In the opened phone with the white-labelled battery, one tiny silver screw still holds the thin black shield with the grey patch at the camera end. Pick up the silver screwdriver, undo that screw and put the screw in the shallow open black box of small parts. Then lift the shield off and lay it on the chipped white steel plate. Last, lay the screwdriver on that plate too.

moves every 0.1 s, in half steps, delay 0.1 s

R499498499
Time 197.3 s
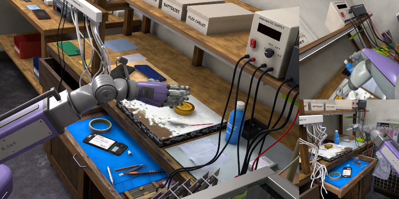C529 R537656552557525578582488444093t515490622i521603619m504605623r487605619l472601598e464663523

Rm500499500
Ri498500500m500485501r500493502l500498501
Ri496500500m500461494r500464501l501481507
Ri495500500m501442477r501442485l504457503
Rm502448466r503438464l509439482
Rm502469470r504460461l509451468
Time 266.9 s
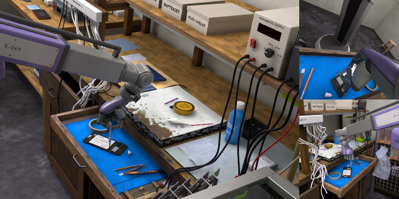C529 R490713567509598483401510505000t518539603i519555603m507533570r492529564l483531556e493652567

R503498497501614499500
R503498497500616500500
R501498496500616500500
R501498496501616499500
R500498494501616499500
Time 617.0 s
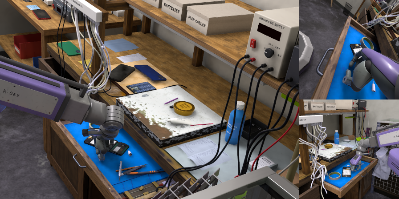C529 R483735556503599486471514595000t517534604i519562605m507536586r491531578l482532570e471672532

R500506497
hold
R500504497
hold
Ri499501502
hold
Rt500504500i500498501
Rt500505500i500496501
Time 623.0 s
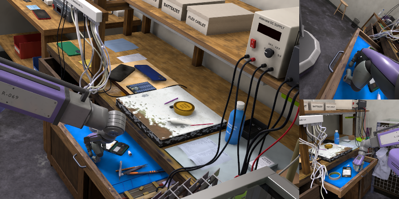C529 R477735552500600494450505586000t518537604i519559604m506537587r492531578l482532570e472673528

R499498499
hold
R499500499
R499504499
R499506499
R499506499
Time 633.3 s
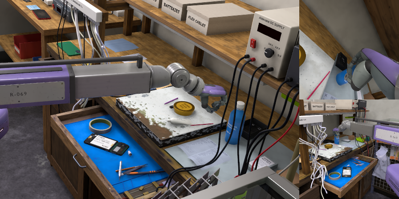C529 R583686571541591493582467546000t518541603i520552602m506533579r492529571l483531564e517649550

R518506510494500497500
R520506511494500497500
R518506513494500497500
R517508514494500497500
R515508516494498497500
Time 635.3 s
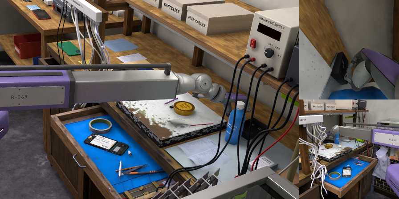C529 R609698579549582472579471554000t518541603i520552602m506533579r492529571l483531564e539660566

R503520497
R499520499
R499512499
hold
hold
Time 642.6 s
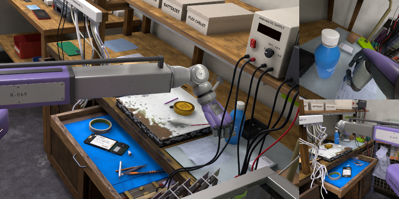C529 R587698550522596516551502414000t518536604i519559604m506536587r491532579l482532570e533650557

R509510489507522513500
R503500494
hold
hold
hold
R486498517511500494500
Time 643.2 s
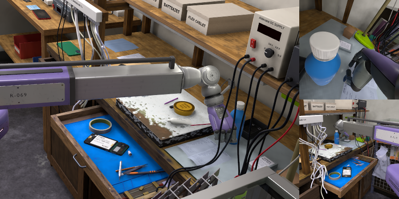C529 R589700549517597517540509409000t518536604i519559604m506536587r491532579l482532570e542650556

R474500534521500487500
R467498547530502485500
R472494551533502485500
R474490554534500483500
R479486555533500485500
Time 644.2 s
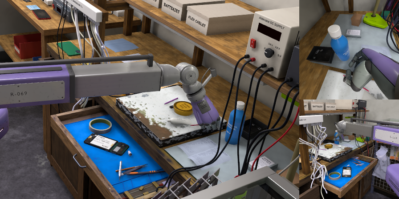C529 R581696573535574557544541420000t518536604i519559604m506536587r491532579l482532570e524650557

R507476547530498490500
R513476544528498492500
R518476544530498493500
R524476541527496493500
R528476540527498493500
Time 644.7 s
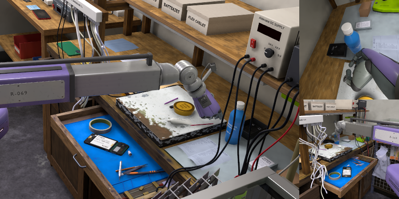C529 R584690586539554574548557433000t518536604i519559604m506536587r491532579l482532570e525649558

R531474537527498493500
R532474538527498493500
R535472536527500493500
R537470537527500496500
R538468538527500496500
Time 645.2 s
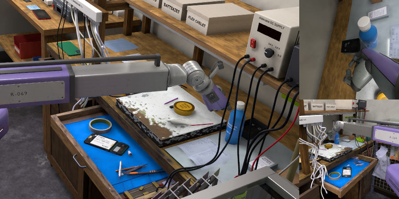C529 R593683597541534585553567448000t518536604i519559604m506536587r491532579l482532570e531650560

R538464538527500496500
R535462538525500497500
R530462535524500499500
R517474523
hold
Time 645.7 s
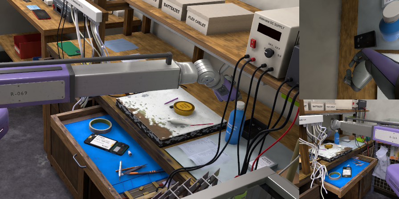C529 R603674607541513590554576464000t518536604i519559604m506536587r491532579l482532570e540649564

hold
hold
hold
R476500490493488487500t500499500i500502500
R453504481485474476500t500495500i499505501
R441504474480466469500t500492501i499508501
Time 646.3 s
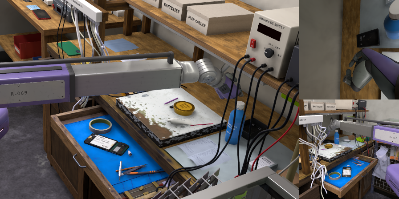C529 R602673608539512591557575466000t518536604i519560604m506536587r491532579l482532570e540649563

R441502477479466467500t499489500i498510501
R442502479480464466500t499490501i498509501
R442502481480464466500t499494500i499506500
R445500479480464466500
R444500480479462465500
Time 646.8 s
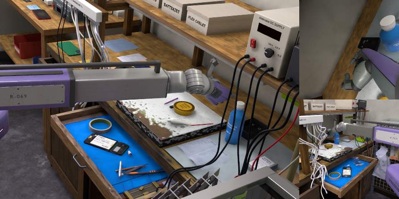C529 R587675603515521597584549476016t517523605i517572606m506536587r491532579l482532570e530654553

R442500479480460463500
R441500480482462465500
R439500476483462466500
R436502476485462465500
R436504476486460463500
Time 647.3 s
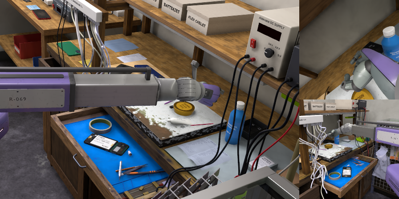C529 R572676597493536593598519500017t516522605i517573605m506536587r491532579l482532570e523656543

R434506476486460463500
R434508476487462462500
R432508474487462462500
R431510473489462463500
R429512471490460462500
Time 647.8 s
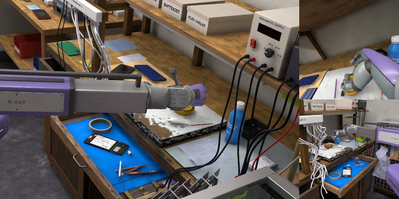C529 R555679591478552583594488532017t516522605i517573605m506536587r491532579l482532570e516658534

R431514473492460460500
R431516473492462460500
R429518471492462460500
R431522473492462460500
R434524473492460460500
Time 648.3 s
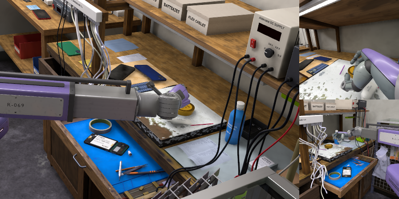C529 R537684584474567570570463561017t516522605i517573605m506536587r491532579l482532570e508661526

R434524473492460460500
R435526474493462459500
R435528474495462460500
R439530476495462460500
R441534477495460460500
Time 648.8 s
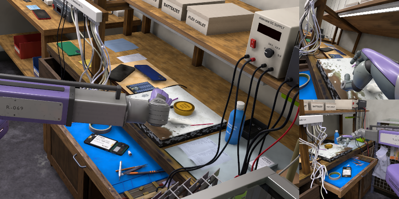C529 R521691577480579557530449581017t516522605i517573605m506536587r491532579l482532570e501664522

R445534479493460462500
R448536479494460463500
R451536481496460462500
R456538484496460462500
R460540486494458463500
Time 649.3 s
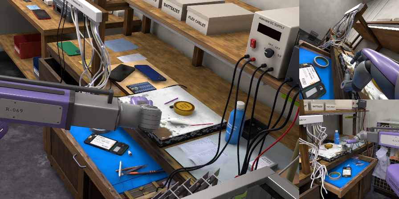C529 R508700572491587549484450585017t516522605i517573605m506536587r491532579l482532570e496668521

R465540487494458463500
R469540489496458465500
R475540491496460465500
R480542494494460466500
R484542499494460466500
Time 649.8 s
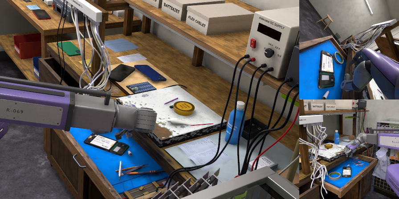C529 R500711569503589545441465573017t516522605i517573605m506536587r491532579l482532570e493671524

R493542501496460467500
R499542504494460469500
R504546507494464469500
R506544509496468473500
R504538507497480483500
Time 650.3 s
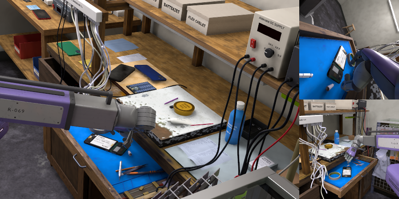C529 R499723570513589544413489548017t516522605i517573605m506536587r491532579l482532570e494675532

R503528503497490492500
R501514499
hold
R499498499
hold
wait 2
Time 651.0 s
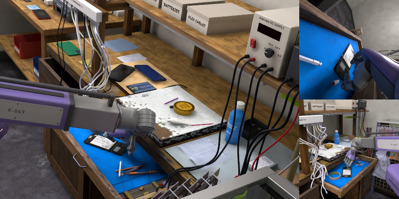C529 R500729571516588544408497540017t516522605i517573605m506536587r491532579l482532570e495678535

hold
R500500500
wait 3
R499510499
R499522499
R499526499
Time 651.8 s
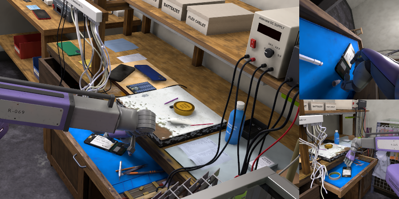C529 R500731571516588544408497540017t516522605i517573605m506536587r491532579l482532570e495679535

R499522499
R500514497
R500512497t501500500
hold
hold
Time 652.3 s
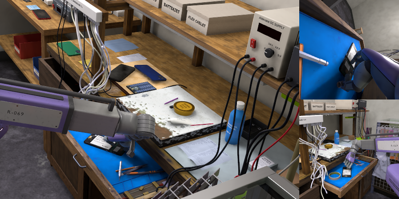C529 R500734571516588544408497540017t515523604i517573604m506536587r491532579l482532570e495683535

Ri500501502
Rt502502500i500500502
Rt502505500i500497502
Ri500496501
R501512499
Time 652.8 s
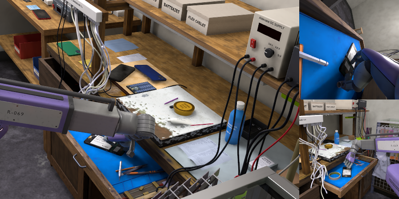C529 R500734571516589544408497540015t516524604i517572604m506536587r491532579l482532570e495683535

Rt502503500
hold
hold
Rt502503500
Ri500496501
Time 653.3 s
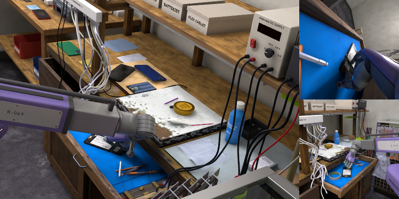C529 R499734571516589544408496540012t516527604i517572604m506536587r491532579l482532570e495683535

hold
Ri500501501
Rt502502500
hold
Rt502502500i500501501
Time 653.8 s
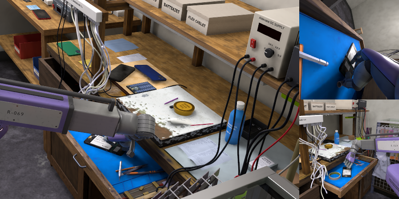C529 R500734571516589544408497540011t516529604i517573604m506536587r491532579l482532570e495683535

hold
Ri500501501
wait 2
Ri500501501
Rt502498500i500500501r500500499
Rt502502499i501496500m500499498r500499497l501500499
Rt502506497i501492498m500498496r500499496l501499496
Rt503510496i502489497m500498496r500499496l502499496
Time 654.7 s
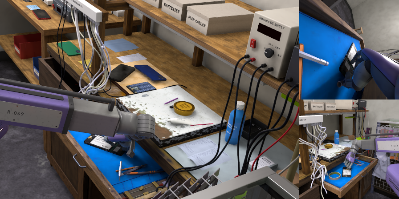C529 R500734571516589544408497540011t516529604i517573604m506536587r491531578l482532570e495683535

R500510500t503510496i501490497m500498496r500499496l502499496
Rt504508498i501493498m500498496r500499496l502500496
Ri501495499m500498496r500499496l501500496
Rt502503500i501495499m500499496r500499496l501499496
Rt502503500i501494499m500499496r500499496l500499496
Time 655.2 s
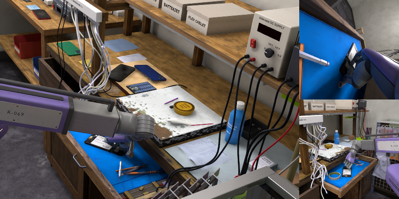C529 R499735571516589544408497540000t517540599i518564602m507533580r492530573l484531563e495683535

Rt501504500i501492499m500499496r500499496l500500497
Rt501504500i501492498m500499496r500499496
Rt500504500i501491498m500500496r500500496l500501498
R504502499t500504499r500500496
R504500499i501491497m500500498r500500496
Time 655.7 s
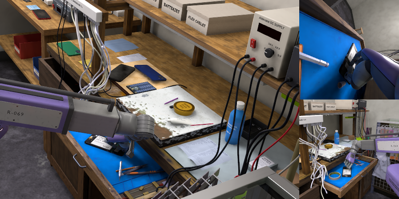C529 R499735571516589544408497539000t518545599i519562602m507531574r492528567l483531558e495683535

R503496497t500504499i501492497m500501498
R501492499i501493497m500501498r500500497
R500490497i501495498m500501498
R499490499t501505498i501494497
R499490499t499496504i500499501m499504516r499503513l499501514
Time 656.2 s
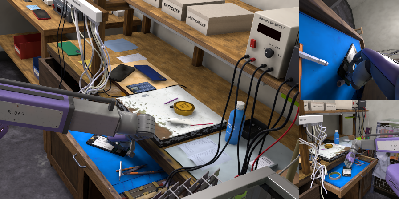C529 R500734571516589544408497540000t518547600i519557602m507532570r492528565l483531556e495682535

Rt499497504i500497501
hold
Rt500500501i501495499m500502505
R497498500501500501500t500496500i500500499
R493494501504500504500t500491501i499506500
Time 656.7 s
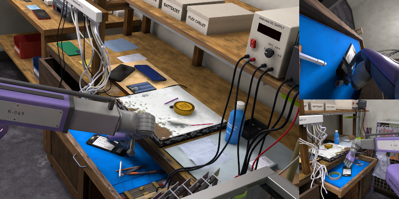C529 R500733571516588544408497540000t517543604i519556604m506536586r491532578l482532570e495682535

R489492506506500509500t499485501i498513501
R486492506507500510500t500484501i498515501
R486492506508500511500t500488501
R486494506510500513500i499505500
R487496507510500513500t500498499
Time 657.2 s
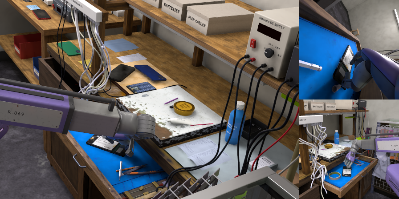C529 R497731572510587548409489539012t517526605i517570605m506536587r491532578l482532570e495683534

R487498507510502513500t500499499
R486500506511502514500
R487502504510500513500
R490502504507500510500
hold
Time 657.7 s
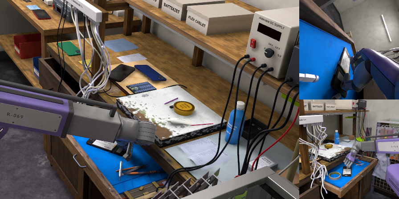C529 R494731575501583555411475538015t517524604i517571605m506536587r491532578l482532570e496687533

hold
hold
R499502499
R499504499
R499506499
R497506500
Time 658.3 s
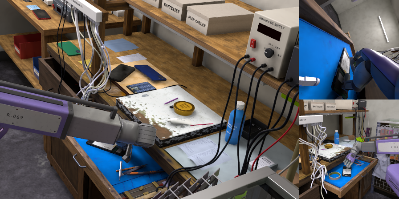C529 R493732575499583557412473538016t517524604i517571605m506536587r491532578l482532570e496689533

R494504503
R489504506
R484504507
R480502508t503500499
R477502508
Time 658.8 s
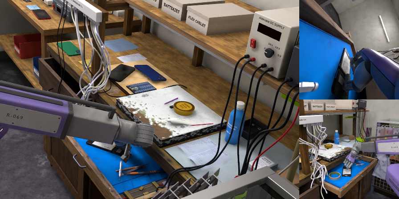C529 R491732576500583556412474538016t515523604i517571605m506536587r491532578l482532570e494689534

R477502508
R477502508t504501500
R480502508
R487496504t505501500
R497490500
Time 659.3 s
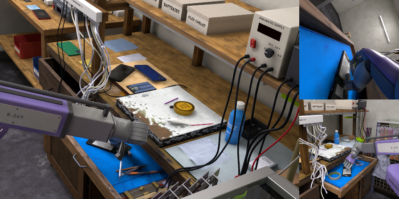C529 R487732578500583556411474538015t516524604i517571605m506536587r491532578l482532570e490689535

R510490496497500497500t504500500
R520492494496500490500
R524496493492498486500t499500500
R525496492492498486500t497500500
R525496492490500484500
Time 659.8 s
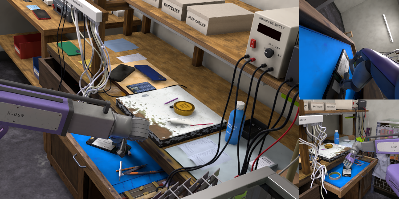C529 R490731577504584553410480539015t520524604i517571605m506536587r491532578l482532570e491685536

R525496492492500483500
R524496493492500483500
R524496493492500486500
R514496494494500491500
hold
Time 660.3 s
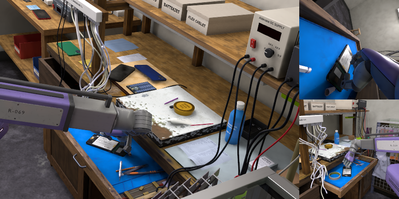C529 R497730575515587547408495539015t517524604i517571605m506536587r491532578l482532570e492680537

R499498499
hold
hold
R506498489501514507500
R510498479501526516500
R513498473501534521500
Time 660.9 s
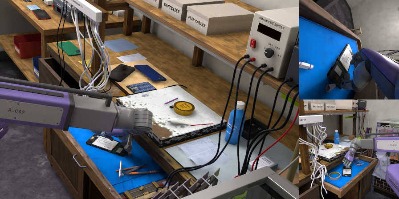C529 R498730574516588545409495542015t517524604i517571605m506536587r491532578l482532570e493680536

R514498472501534521500
R514496472503534520500
R514496472503534520500
R513498473503532520500
R513500473501532518500
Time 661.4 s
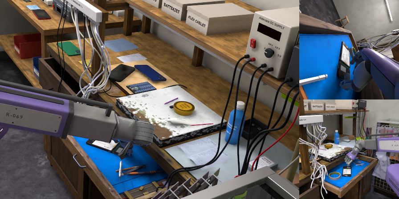C529 R501730567513590543428479566015t517524604i517571605m506536587r491532578l482532570e493683526

R509508483501520513500
R503516492
R499520499
R497516500
R493508501499498499500
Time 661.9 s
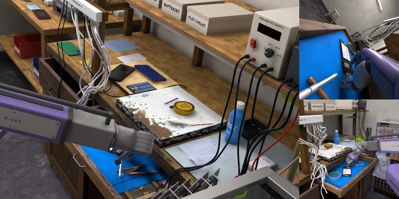C529 R503733564510590542441472576015t517524604i517571605m506536587r491532578l482532570e493687520

R489502503499496499500
R483500503499490501500
R480500500499484504500t501500500
R479500498497480506500t502500500
R479500496497478506500
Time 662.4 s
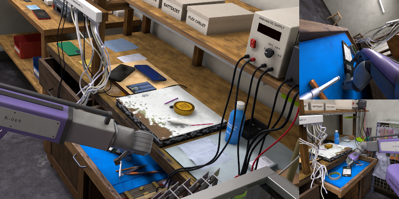C529 R500734564508591541436473572016t516524604i517571605m506536587r491532578l482532570e493687522

R476500496497478506500
R477498497497480506500t503500500
R486490497
R496482499497494500500
R501482504492494494500
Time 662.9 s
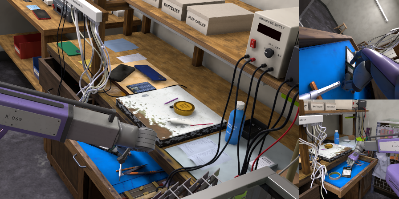C529 R496733564498592539427472562016t517523604i517571605m506536587r491532578l482532570e496687525

R503488514484490490500t499500500
R503494517482488487500
R501496518482488484500
R501494518482488484500
R501494518483488486500
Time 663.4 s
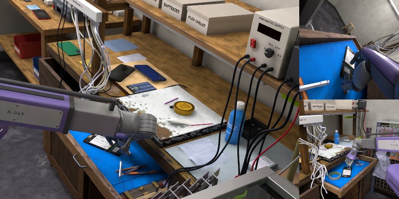C529 R497731566503596527420487558016t517523604i517571605m506536587r491532578l482532570e495680534

R501496510489492491500
R500498503496498496500
hold
hold
R500502494501492499500
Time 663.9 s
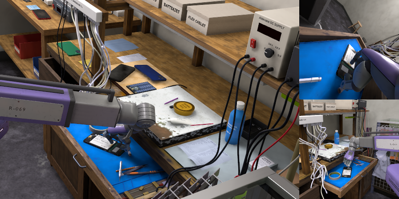C529 R497731569509598519416497555016t517523604i517571605m506536587r491532578l482532570e494677540

R500506492500486497500
R501510490501482496500
R501510490501482496500
R501510493500488497500
R500508497
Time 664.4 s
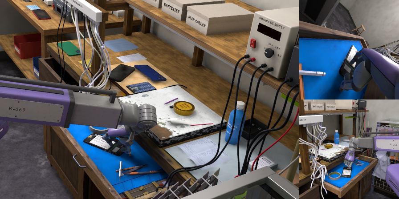C529 R498733567509597521411499545016t517523604i517571605m506536587r491532578l482532570e496678540

R499508499
R499506499
hold
hold
R499502499t500502499i500499500
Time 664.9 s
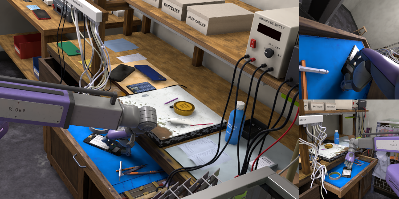C529 R498734567509597521410499543016t517523604i517571605m506536587r491532578l482532570e496680540

Rt501505500i501495500
hold
R500502500t500505500i500495500
Ri499500500
Ri500501500
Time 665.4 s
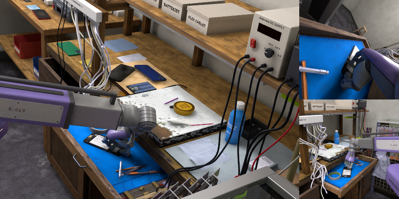C529 R498734566509597520410500543011t518527604i518568605m506536587r491532578l482532570e496680540

Rt500502500
Rt500502500
Rt500499500i500498499
Rt500501499i500495498m500499497r500499497l501500499
Rt501504498i501493497m500498496r500499496l502499496
Rm500498496
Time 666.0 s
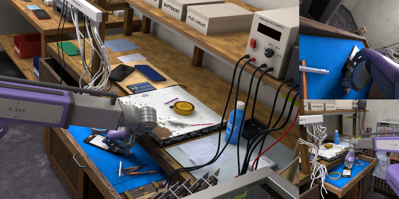C529 R498735567509597521410499543008t517529603i517568605m506536585r491531577l482532569e496680540

Rt501504499i501493498m500498496r500499496l502500496
Rt501503500m500498496r500499496l502500496
Rt500503500i501495499m500499496r500499496l501500496
Rt500503500i501495499m500499496r500499496l501499496
R499498499t499496502i500501501m500501504r500501504l499500503
